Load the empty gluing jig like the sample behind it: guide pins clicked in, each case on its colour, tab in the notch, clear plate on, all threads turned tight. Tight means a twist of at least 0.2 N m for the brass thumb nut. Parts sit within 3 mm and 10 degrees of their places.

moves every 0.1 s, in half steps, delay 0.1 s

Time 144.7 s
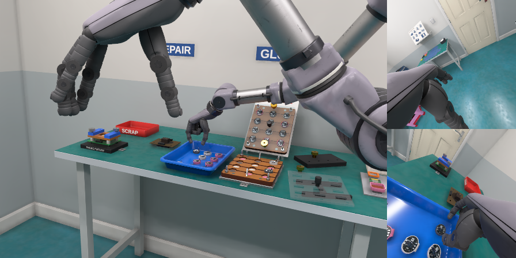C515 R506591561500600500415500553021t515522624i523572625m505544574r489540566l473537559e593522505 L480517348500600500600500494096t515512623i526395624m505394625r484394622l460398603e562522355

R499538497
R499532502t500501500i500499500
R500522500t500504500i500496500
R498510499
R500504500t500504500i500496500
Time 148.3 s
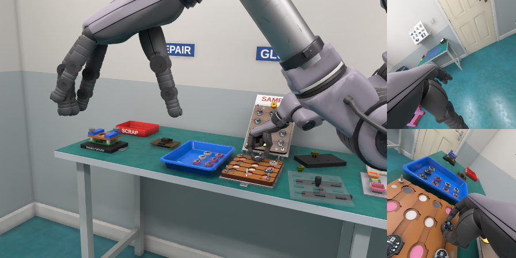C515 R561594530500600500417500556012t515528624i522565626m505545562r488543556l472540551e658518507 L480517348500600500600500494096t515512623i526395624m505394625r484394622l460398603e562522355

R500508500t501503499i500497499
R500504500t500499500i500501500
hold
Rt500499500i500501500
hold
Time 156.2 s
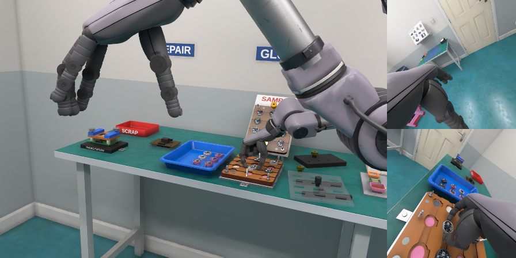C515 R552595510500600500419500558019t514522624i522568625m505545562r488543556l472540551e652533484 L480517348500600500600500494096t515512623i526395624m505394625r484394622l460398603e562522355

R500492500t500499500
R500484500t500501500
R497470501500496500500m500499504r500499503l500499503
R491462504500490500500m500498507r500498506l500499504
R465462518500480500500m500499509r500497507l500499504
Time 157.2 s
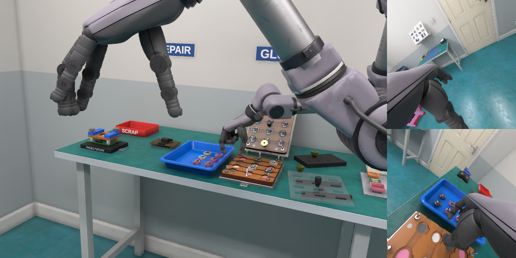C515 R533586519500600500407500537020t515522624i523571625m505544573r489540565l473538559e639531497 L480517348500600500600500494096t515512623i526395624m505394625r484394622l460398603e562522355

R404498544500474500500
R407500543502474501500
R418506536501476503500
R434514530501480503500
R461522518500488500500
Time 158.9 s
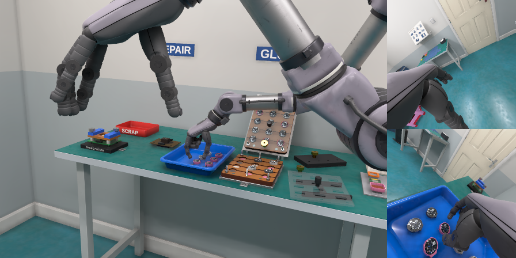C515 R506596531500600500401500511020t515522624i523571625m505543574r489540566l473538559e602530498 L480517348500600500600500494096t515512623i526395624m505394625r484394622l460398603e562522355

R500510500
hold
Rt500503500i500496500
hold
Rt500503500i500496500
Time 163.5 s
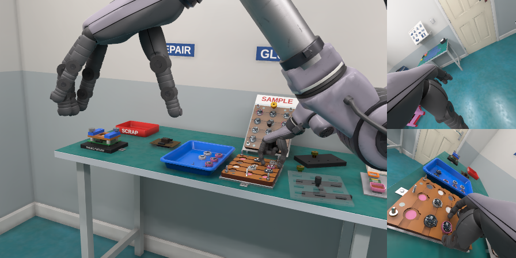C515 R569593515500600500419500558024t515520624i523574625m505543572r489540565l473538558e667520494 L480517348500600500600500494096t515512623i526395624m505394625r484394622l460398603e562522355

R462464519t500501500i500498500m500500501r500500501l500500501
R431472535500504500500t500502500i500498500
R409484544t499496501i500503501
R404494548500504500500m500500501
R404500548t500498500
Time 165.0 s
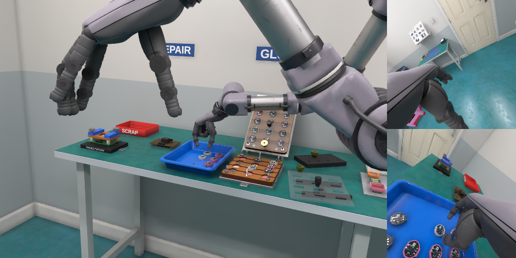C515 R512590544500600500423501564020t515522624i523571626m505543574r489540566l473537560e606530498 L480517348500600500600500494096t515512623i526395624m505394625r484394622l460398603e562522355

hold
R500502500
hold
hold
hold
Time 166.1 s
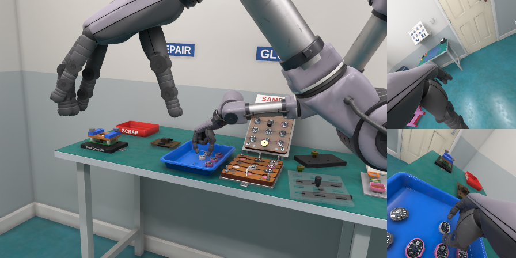C515 R512596544500600500423500564020t515522624i523571626m505543574r489540566l473537560e604531496 L480517348500600500600500494096t515512623i526395624m505394625r484394622l460398603e562522355

R500510500
Ri499494499
Rt500503500i499494499
Rm500500499r500500499
Rt501507498i499492498m500500497r500500497l500500498
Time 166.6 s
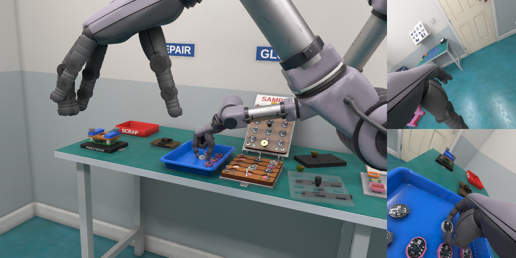C515 R512599544500600500423500564014t515526624i522565626m505543574r489540566l473537560e603531495 L480517348500600500600500494096t515512623i526395624m505394625r484394622l460398603e562522355

R500496500t501512497i499490497
R500480500m500500497r500500497l500500497
R504458498t502512497i499488496m500500497r500500497
R521440489500498500500m500500497r500500497l500500498
R543436480500494500500m500500497r500500497l500500498
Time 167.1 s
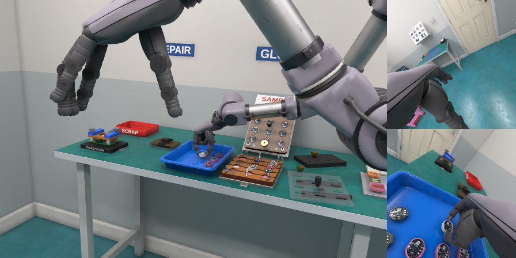C515 R512595543500600500423500564011t513527624i522564626m505543570r489540562l473537557e605531496 L480517348500600500600500494096t515512623i526395624m505394625r484394622l460398603e562522355

R572458465m500500497r500500497l500500498
R591482453498496499500
R603498444498496499500m500500497r500501497l500501498
R602502446498494499500
R603502449498494499500
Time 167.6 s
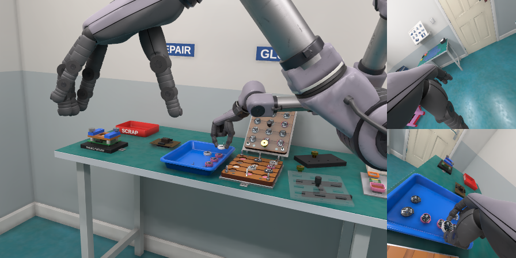C515 R530585534500600501421500561011t514527624i522563625m505543566r489540558l473538554e630530501 L480517348500600500600500494096t515512623i526395624m505394625r484394622l460398603e562522355

R603502449t504511498m500501498r500501499l500501498
R589510456500496500500
R569520465500496500500
R541528476m500501499r500501499l500501499
R521532489
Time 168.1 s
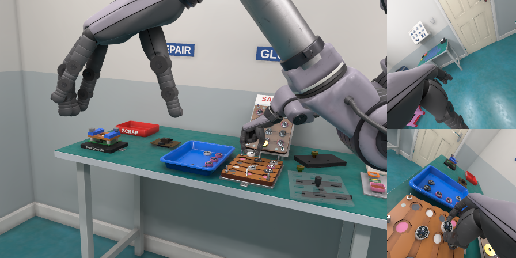C515 R555588521500600501418499558012t515527624i522563625m505544563r488542556l472539551e656524499 L480517348500600500600500494096t515512623i526395624m505394625r484394622l460398603e562522355

R507524497498500499500
hold
hold
hold
hold
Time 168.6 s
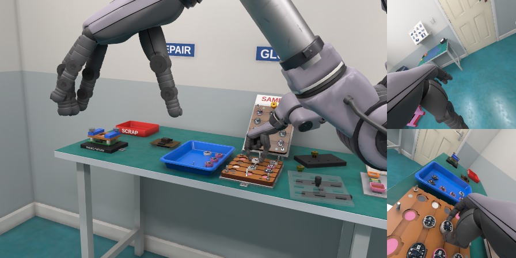C515 R557592520500600500418500558013t515527624i522563625m505545563r488543555l472540551e656525498 L480517348500600500600500494096t515512623i526395624m505394625r484394622l460398603e562522355

R499506502500504500500
R499512502500508500500
R498514499
R498514499t501509498i499492498
R502510501t501503499i500497499
R502504501t500499500i500501500
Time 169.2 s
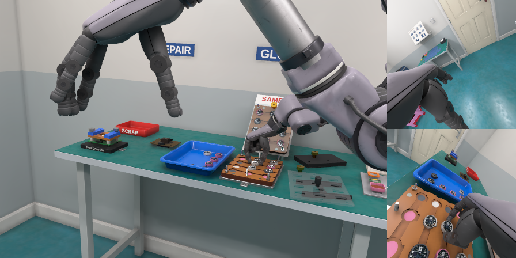C515 R556594520500600500421500561013t515527624i522563625m505545563r488543555l472540551e655527495 L480517348500600500600500494096t515512623i526395624m505394625r484394622l460398603e562522355

R500502500
Rt500499500i500501500
Ri500501500
Rt500497500i500503500
Rt501495500i501507500m500499503r500499503l500499502
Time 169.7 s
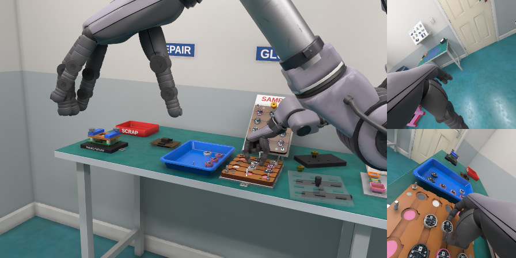C515 R556595521500600500420500561016t514524624i522565625m505545563r488543555l472540551e655527495 L480517348500600500600500494096t515512623i526395624m505394625r484394622l460398603e562522355

Rt501495500i501508500m500498507r500499505l501498505
Rt501496500i501508500m500498507r500500506l501498506
R500496500t500499500m500499507r500499506l500499505
R500488500m500500505r500499505l500500504
R497474501500496500500t500502500m500501504r500498504l500500503
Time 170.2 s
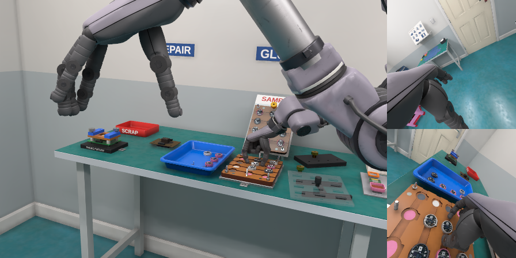C515 R557595521500600500420500561024t515519624i523574625m505543571r489541563l473538557e655526495 L480517348500600500600500494096t515512623i526395624m505394625r484394622l460398603e562522355

R494460501500492500500t500507499i499494499m500501501r500499502l500500501
R469460500500486500500t500511498i499490498m500500497r500500498l500500498
R433468498500478500500t500500501i500498500m500500501r500500501l500500501
R401480497500474500500t500499501i500501501m500500501r500500501l500500501
R390492499500474500500t500494501
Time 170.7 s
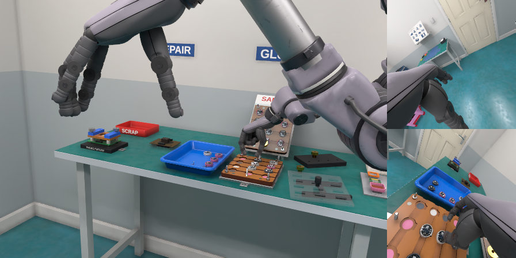C515 R547586520500600500414500550016t515526624i522569625m505543573r489540565l473538559e647527500 L480517348500600500600500494096t515512623i526395624m505394625r484394622l460398603e562522355

R388498498500474500500i500501501m500500501
R391498498500474500500t500498500
R386498497500474500500
R388498498502476501500
R396504496502476501500
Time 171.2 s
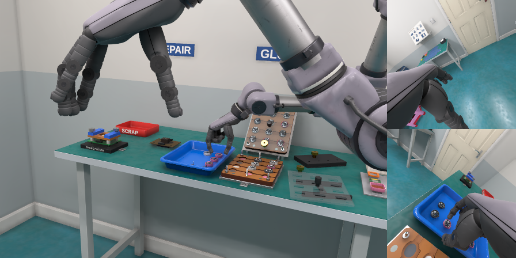C515 R521586520501600500405501531021t515522624i523571626m505543574r489540566l473538559e624533496 L480517348500600500600500494096t515512623i526395624m505394625r484394622l460398603e562522355

R412510497500478500500
R436518500500484500500
R464526501
R488524500
hold
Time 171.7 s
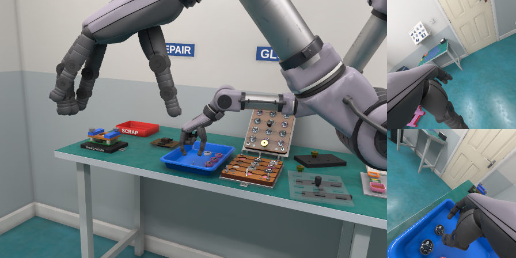C515 R501589520501600500401501515021t515522624i523571626m505543574r489540566l473538559e601533491 L480516348500600500600500494096t515512623i526395624m505394625r484394622l460398603e562522355

R500502500
hold
hold
hold
hold
R501516498
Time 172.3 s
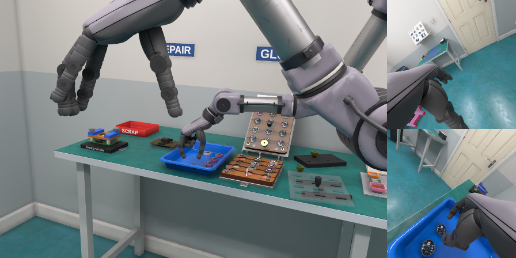C515 R501591520500600500401500516021t515522624i523571626m505543574r489540566l473538559e600533490 L480517348500600500600500494096t515512623i526395624m505394625r484394622l460398603e562522355

R501532498
R501540498
R500534500t500502500i500497500
R500520500t500506500i499494500
R500508500i499494500
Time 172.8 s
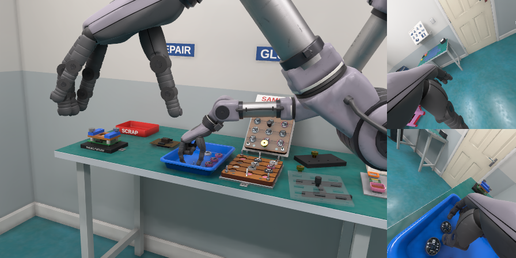C515 R501598519501600500401500516020t515522624i523571626m505543574r489540566l473538559e599533488 L480517348500600500600500494096t515512623i526395624m505394625r484394622l460398603e562522355

Rt500505500i499493500
Rt500502500
Rt501504499i500495498m500500499
Rt501509498i499491497m500500497r500500498l500500498
R503498499t501513497i499489496r500500497
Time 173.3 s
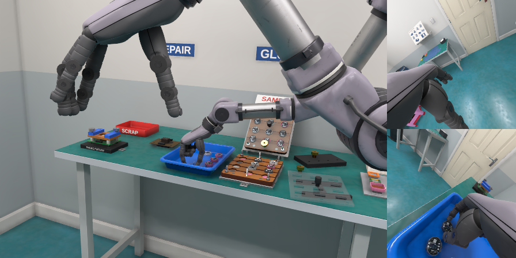C515 R501599520500600500401500516013t515526625i522564626m505543574r489540566l473538559e598533488 L480517348500600500600500494096t515512623i526395624m505394625r484394622l460398603e562522355

R500482500499504502500m500500497l500500497
R503460499499508502500t502513497i499488497m500500497r500500497
R519440493500520500500i499488496m500500497r500500497l500500498
R540434485500528500500t503512497m500500497l500500498
R572458472500532500500m500500497r500500497l500500498
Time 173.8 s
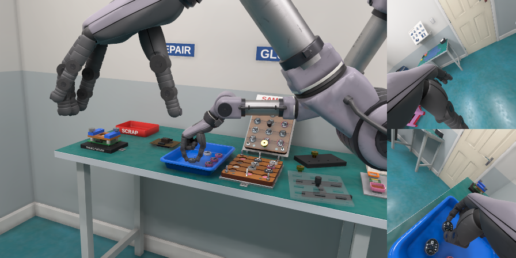C515 R502591519500600500403500523011t513528624i522564626m505544569r489540561l473538556e603534489 L480517348500600500600500494096t515512623i526395624m505394625r484394622l460398603e562522355

R596482463500532500500
R606500458498532499500m500500497r500501497l500501498
R604504459498530499500
R588510465500526500500
R572520472501522498500t504512497m500501498r500501499l500501498
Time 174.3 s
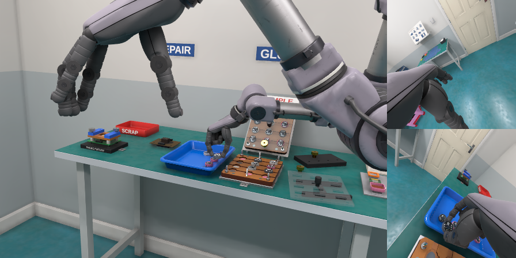C515 R525586510499600500413499549011t514527624i522564626m505544565r488541557l473539553e627538482 L480517348500600500600500494096t515512623i526395624m505394625r484394622l460398603e562522355

R545530481
R520532491498504499500
R506522499r500501499l500501499
hold
hold
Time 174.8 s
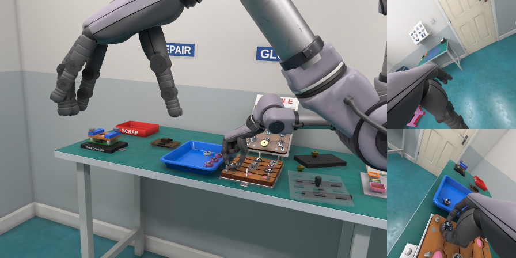C515 R536592506500600500418500557012t515527624i522564626m505545563r488542556l472540551e636539476 L480517348500600500600500494096t515512623i526395624m505394625r484394622l460398603e562522355

hold
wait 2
R497506501
R497514501
R497516501
R500512500t501509498i499491498
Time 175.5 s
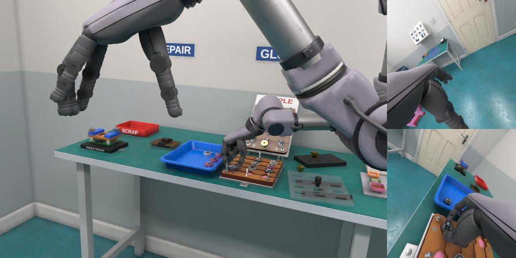C515 R535594506500600500418500557012t515527624i522564626m505545563r488543556l472540551e635539476 L480517348500600500600500494096t515512623i526395624m505394625r484394622l460398603e562522355

R500508500t501503499i500497499
Rt500499500i500501500
R500502500
Rt500499500i500501500
Ri500501500
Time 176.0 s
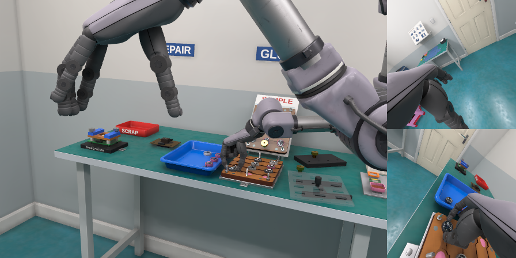C515 R535595506500600500418500557015t514525624i522565626m505545563r488543556l472540551e635539476 L480517348500600500600500494096t515512623i526395624m505394625r484394622l460398603e562522355

Rt500497500i500503500
Rt501494500i501507500m500499503r500499503l500499502
Ri501507500m500500506r500498506l500499504
Rt501495500i501506500m500500506r500497507l500499504
Rt500499500i500504500m500500506r500499506l500499505
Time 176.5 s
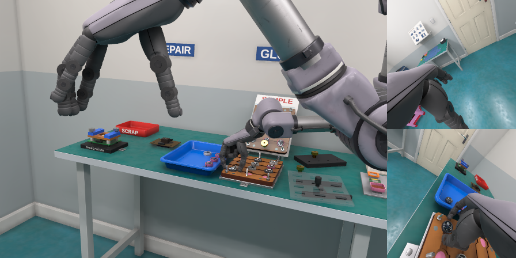C515 R535595506500600500418500557023t515520624i523572626m505544567r488541560l472539553e635539476 L480517348500600500600500494096t515512623i526395624m505394625r484394622l460398603e562522355

R500496500i500501500m500499505r500500504l500499504
R500488500t500501500i500498500m500499504r500500503l500499504
R499474502500504500500t500502500
R497460505500510500500
R488458530500520500500i500499500m500500501
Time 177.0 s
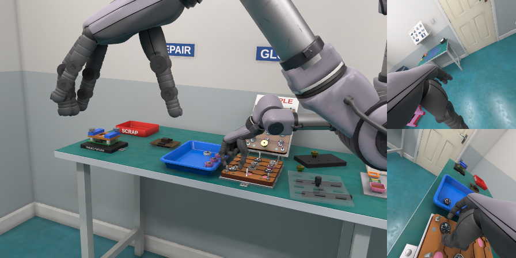C515 R535592506500600500419500559022t515521624i523572626m505543573r489540566l473538559e635539476 L480517348500600500600500494096t515512623i526395624m505394625r484394622l460398603e562522355

R477468563500528500500
R468482589500530500500
R465492598500530500500
R464498600501530498500
R463498602503530499500
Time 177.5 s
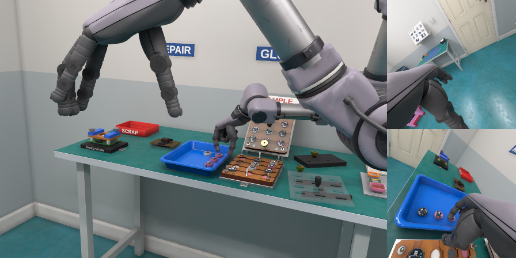C515 R528586525500600499436501577021t515521624i523571626m505543574r489540566l473538559e626537488 L480517348500600500600500494096t515512623i526395624m505394625r484394622l460398603e562522355

R461500600502530501500
R464500600502530501500
R467504590500528500500
R471510576500524500500
R480520551503516499500
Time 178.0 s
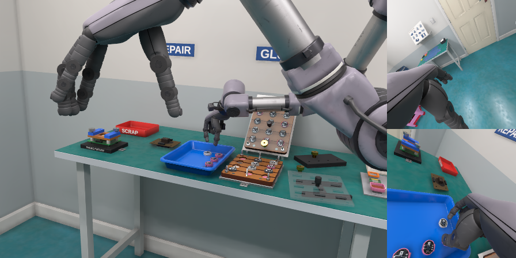C515 R519586551500600499459501591021t515521624i523571626m505543574r489540566l473538559e608531498 L480517348500600500600500494096t515512623i526395624m505394625r484394622l460398603e562522355

R490528527
R497526508
hold
hold
hold
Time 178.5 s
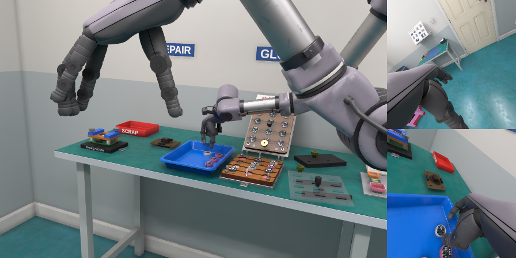C515 R517591556500600500463500593021t515521624i523571626m505543574r489540566l473538559e599529498 L480517348500600500600500494096t515512623i526395624m505394625r484394622l460398603e562522355

hold
hold
R499516497
R499534494500502500500
R500540496
R499532497t500501500i500498500
